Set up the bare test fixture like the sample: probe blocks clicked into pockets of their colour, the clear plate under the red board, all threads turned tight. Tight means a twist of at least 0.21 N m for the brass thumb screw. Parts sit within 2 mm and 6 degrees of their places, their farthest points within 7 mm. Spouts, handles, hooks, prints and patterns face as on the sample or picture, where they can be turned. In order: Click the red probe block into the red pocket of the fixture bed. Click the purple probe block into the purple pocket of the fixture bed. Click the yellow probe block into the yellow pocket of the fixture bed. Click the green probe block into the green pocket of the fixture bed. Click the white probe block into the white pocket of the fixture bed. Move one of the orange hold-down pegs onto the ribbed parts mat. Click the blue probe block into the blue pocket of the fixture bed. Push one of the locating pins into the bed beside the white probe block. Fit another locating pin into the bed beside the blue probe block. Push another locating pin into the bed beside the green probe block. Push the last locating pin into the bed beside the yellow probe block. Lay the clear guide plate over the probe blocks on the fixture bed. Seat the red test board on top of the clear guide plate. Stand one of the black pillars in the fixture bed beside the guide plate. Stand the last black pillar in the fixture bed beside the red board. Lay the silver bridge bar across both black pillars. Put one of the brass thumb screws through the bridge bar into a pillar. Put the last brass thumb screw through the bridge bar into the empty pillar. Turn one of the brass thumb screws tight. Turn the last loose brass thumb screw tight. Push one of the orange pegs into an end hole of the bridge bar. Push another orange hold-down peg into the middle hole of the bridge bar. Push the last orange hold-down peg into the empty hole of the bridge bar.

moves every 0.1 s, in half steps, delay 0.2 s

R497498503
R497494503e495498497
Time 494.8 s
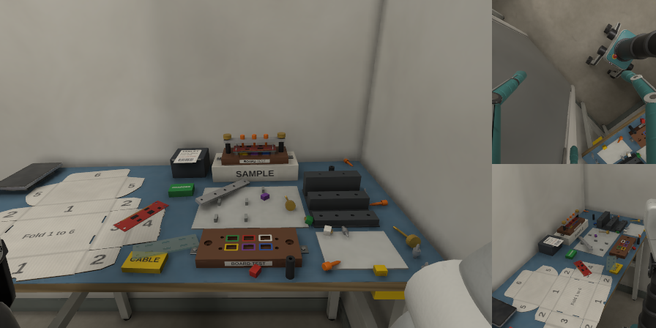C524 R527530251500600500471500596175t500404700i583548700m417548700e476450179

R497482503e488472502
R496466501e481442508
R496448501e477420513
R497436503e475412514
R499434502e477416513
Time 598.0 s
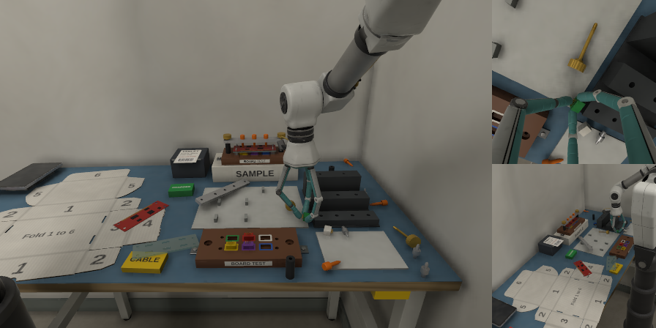C524 R534602398506600497600494497015t500490697i515504699m484506699e544475332

R461454468512498547500m514494495
R457462467514498548500
R454472466514498548500
R452480466514500548500m515495495
R452488464514500548500
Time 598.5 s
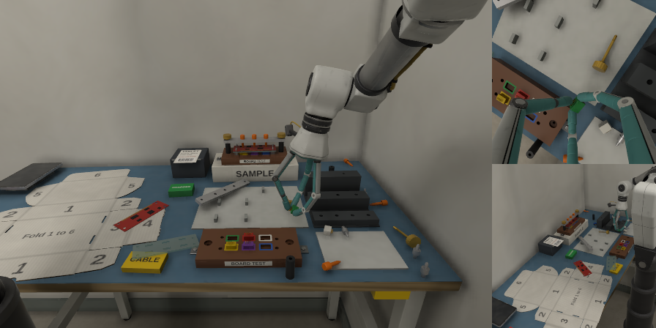C524 R525593393477597504597523498015t500490697i514505699m484506699e545472317

R454496464514500548500
R456504465514500548500
R460510470514500546500
R467518474515500542500
R473524481512500534500
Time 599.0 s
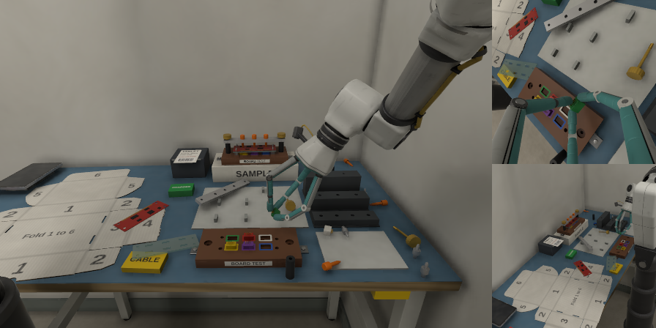C524 R514591386446583512584554502015t500490697i514505699m484506699e545471309

R481524487509500524500
R488522493m515496495
R493514496
hold
hold
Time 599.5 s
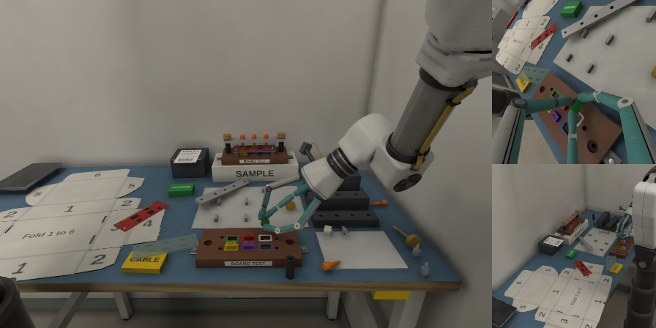C524 R509595384430570517571570507015t500490697i514505699m484506699e545475313

hold
R497500497501502502500
R498504499499502502500i486498495
R498508499499500504500
R498510499499500504500
R498510499
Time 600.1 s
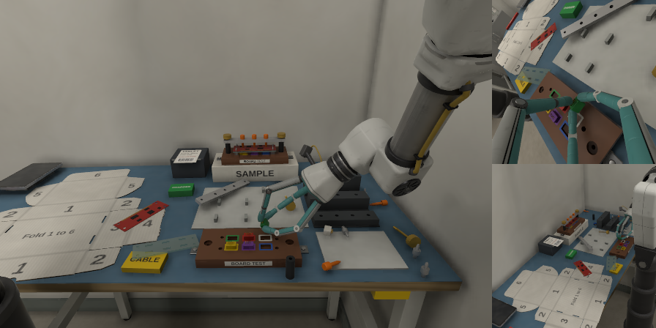C524 R508596384430569518571570506015t500490697i515505699m484506699e545476314

R499508498499500502500i485499496
R501504498m515495495
hold
hold
hold
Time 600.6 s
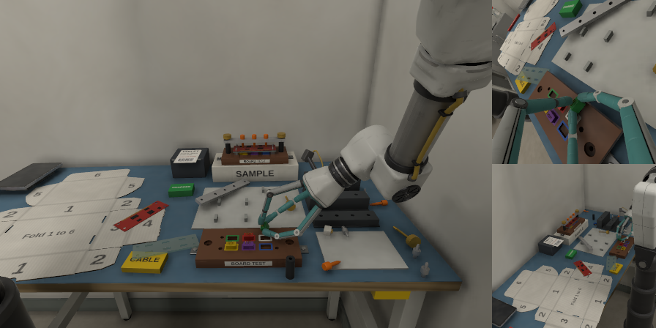C524 R509598384428567517569572506015t500491697i514505699m484506699e545477317

hold
hold
Rt500501500i493499498m508498498
Rt500501500i499500500m500500501
Rt500499500i501501500m499501500
Rt500498500i501501500m499501500
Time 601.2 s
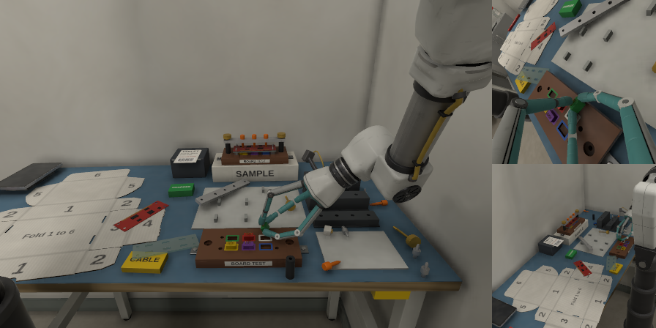C524 R509599384428567517569572506015t500490697i515505699m484506699e545478317

Rt500497500i501501500m498502500
Rt500497500i502502500m498502500
Rt500491501i505505500m495504500
Rt500490502m497504500
Rt500492502i503504500
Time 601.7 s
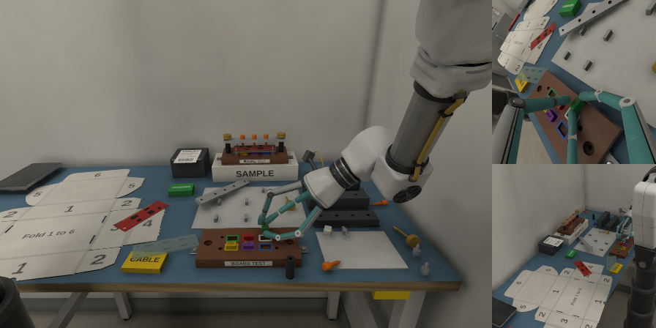C524 R509599384428567517569572506022t500487697i517507699m481507699e545478317

Rt500496501m499504500
Rt500498501m499504501
Rm499505501
hold
Rm498505501
hold
Rm498506502
hold
R499492498499500498500m498507502
R501482498498500494500t500501500m500504501
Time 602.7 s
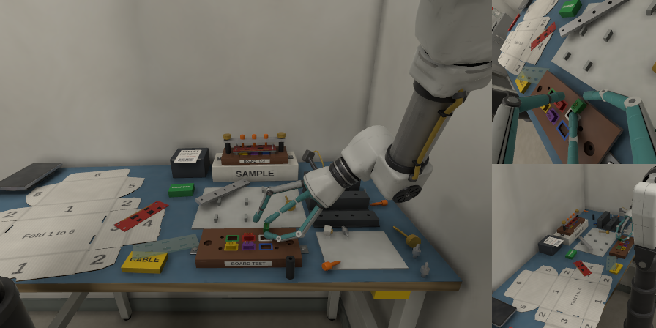C524 R509598384428567517569572506035t500476700i522512699m479510699e545478317

R499470498496502487500i499500501m499504501
R497460497493502477500i499500500m499502500
R489454499490502467500m500498499
R485454500488504460500
R482460503487504456500
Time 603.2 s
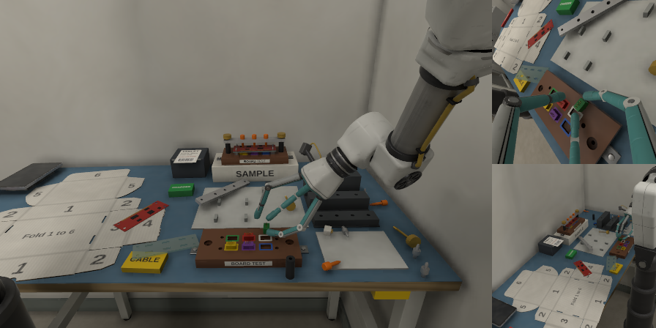C524 R510595383434574516575566503036t500477700i521512700m479514700e545474313

R482466503486504454500
R482474503486504454500
R482478503486506454500
R482484503488506452500
R482488503488506452500
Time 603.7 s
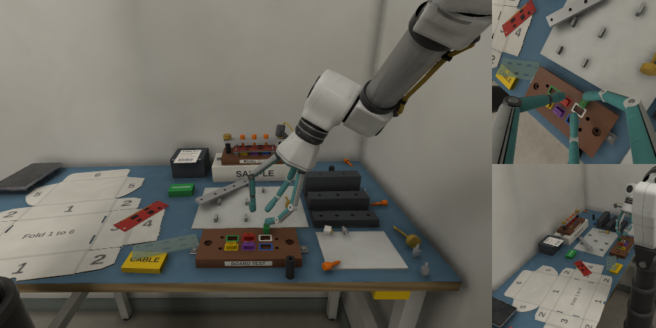C524 R508589383460591509591540496035t500477700i521512699m479512699e545469305

R484494503488506453500
R487496504489506457500
R489498503492506465500
R492498502494504473500
hold
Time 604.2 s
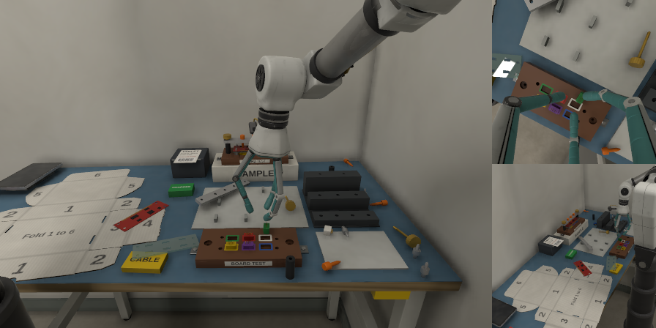C524 R507588384491600502599509490035t500477700i521512699m479512699e545470312

hold
hold
hold
hold
R498508499
R498520499500502500500
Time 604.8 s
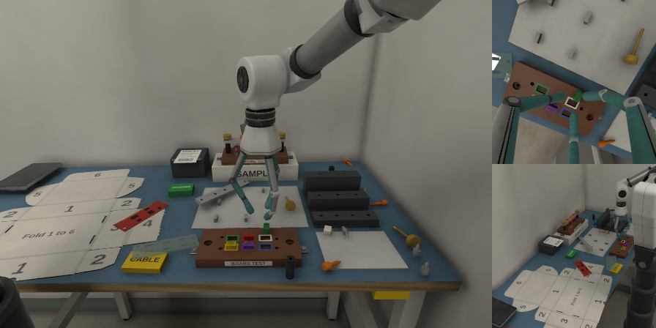C524 R507588384500600500599500488035t500477700i521512699m479512699e545472317

R498536499
R499544498
R499544498500502500500
R499538498
R497528497
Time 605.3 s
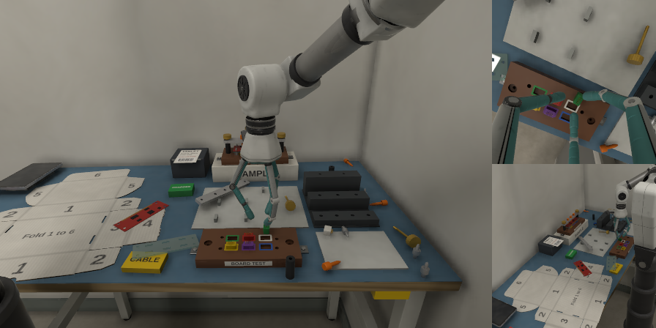C524 R507593384500600500599500488035t500477700i521512699m479512699e545473319

R498518499
hold
R498502499
hold
hold
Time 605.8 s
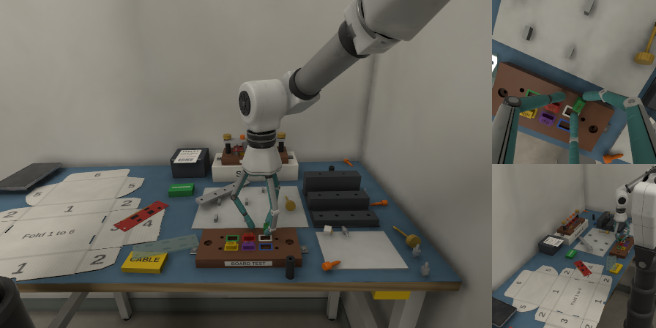C524 R507599384500600500599500487035t500477700i521512699m479512699e545475322

Rt500503500i498499500m502499500
Rt500505500i493496500m507496500
Rt500505500i492495500m509495500
Rt500505500i496498500m504498500
Rt500501500i499500500
Rt500504499i494497498m506497498
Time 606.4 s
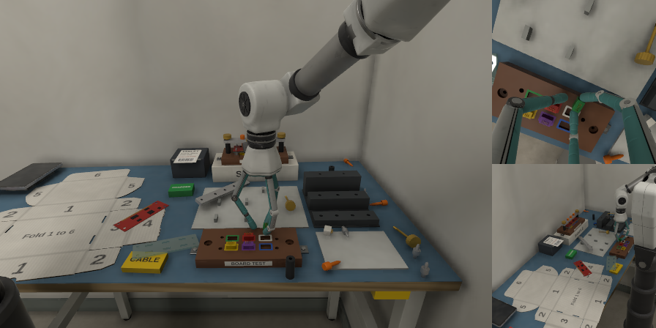C524 R507600384500600500599500487024t500482700i516508700m484509700e545475322

Rt500507497i488494496m512494496
Rt500510496i485493494m514492494
Ri486494495m514494495
Rt500503499
Rt500501500
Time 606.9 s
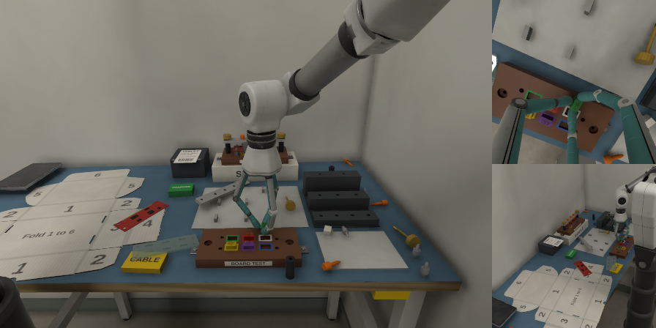C524 R507600384500600500599500487014t500491696i515504698m485504698e545475322

Ri486497496
hold
R497492497499502498500
R495484497499506498500
R493478498500514500500i486498496
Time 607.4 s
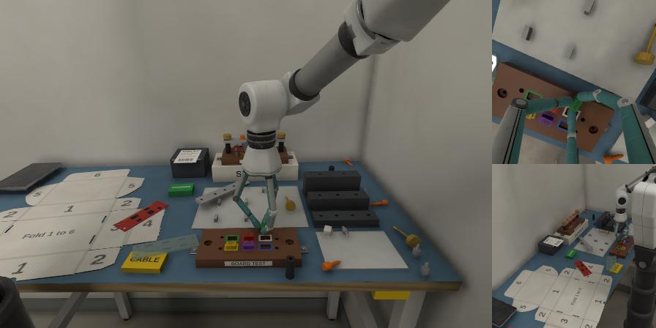C524 R507600384500600500599500487014t500491696i515504698m485504698e545475322

R491474497500524500500
R486476496500534500500
R482478495500542500500
R479484494500546500500
R477486492498548501500
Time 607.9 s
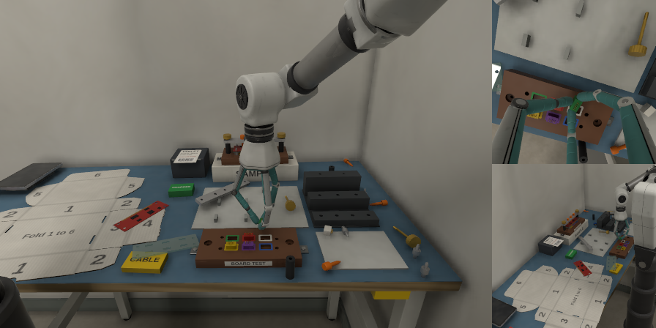C524 R506596384500600500596500473013t500492696i515504698m485504698e545474321

R477488492498550499500
R475490495498550499500
R473492494499550498500
R473494494500548500500
R474494491500548500500
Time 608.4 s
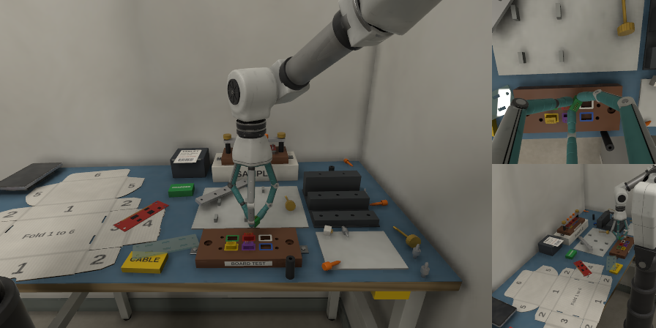C524 R502593383500600499581499442013t500492696i515504698m485504698e545474321

R475494493498548501500
R475496493498550501500
R473498494498550499500
R475500493499550498500
R475500493499548498500
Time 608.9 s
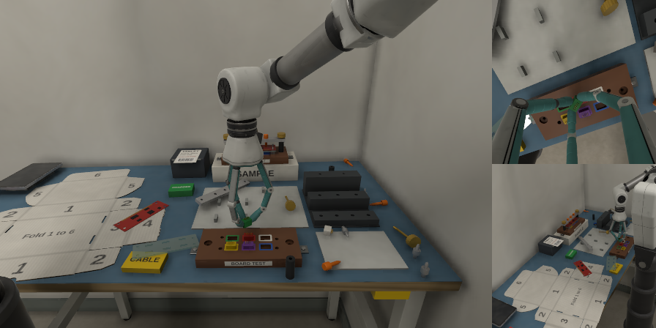C524 R497593382499600498556499417013t500492696i515504698m485504698e545475323

R475500493499548498500
R475500493498548501500
R477502494498550501500
R480506496499548498500i486499496
R484510494499542498500
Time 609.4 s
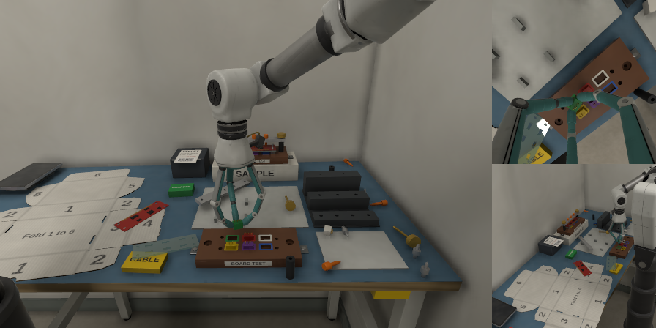C524 R492593380499600498525498403013t500492696i515504698m485504698e545477325

R486516494499534498500
R491518497500524500500i486498496
R493518498500514500500
R495512497e499500504
Rm514498496e499496504
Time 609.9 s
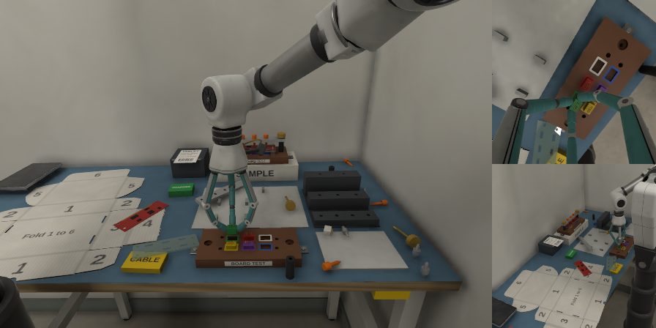C524 R490596380499600497499497400013t500492696i515504698m485504698e544479327

hold
hold
hold
hold
R499500496
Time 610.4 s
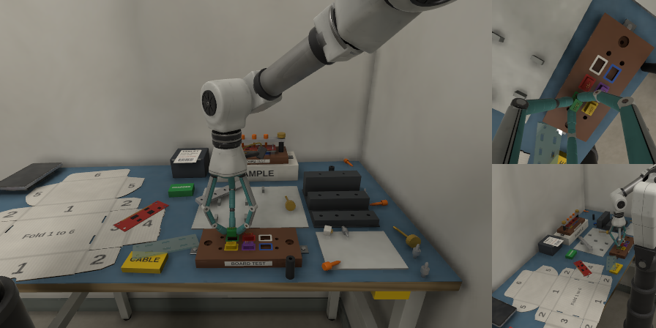C524 R490598380499600497498497400013t500492696i515504698m485504698e544479329

R499502496
R499504496
R499506496
R499506496
R499508496
R498506499
R498506499
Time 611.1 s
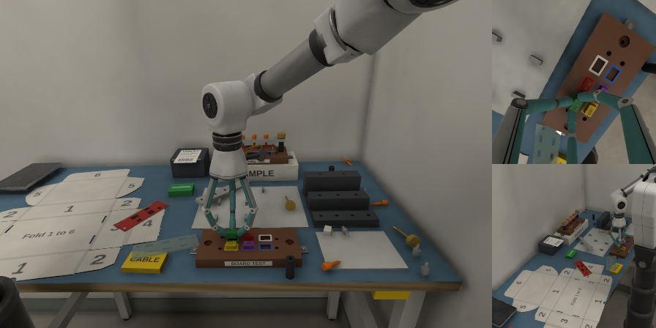C524 R490599379499600497498497400013t500492696i515504698m485504698e544479329

hold
hold
hold
hold
Ri493499498m507499498
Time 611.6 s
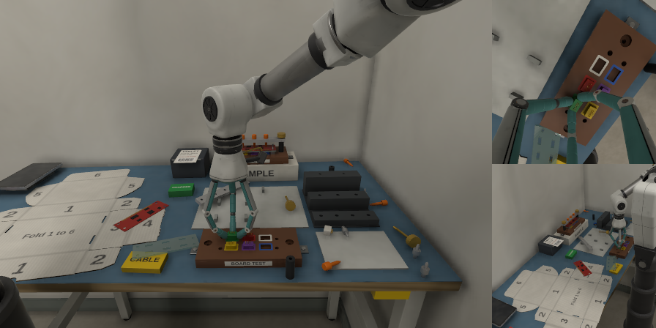C524 R490600379499600497498497400013t500492696i515504698m485504699e544480329

Rt500499500i500500501m501500500
Ri501501500m499500500
Rt500498500i501501500m499501500
Rt500497500i502501499m499501499
Rt500497500i503502500m498502500
Rt500496500i505503500m497502500
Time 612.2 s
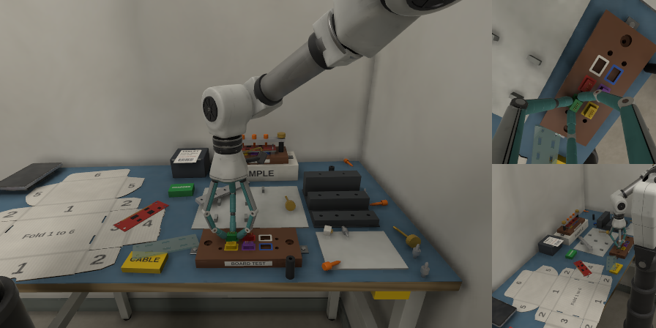C524 R490601379499600497498497400016t500491696i515505699m482505699e544480329

Ri506503500
Ri507503501m500501500
Ri507503501m501500500
R499492496500500500500i507503502
R499484496i508503502
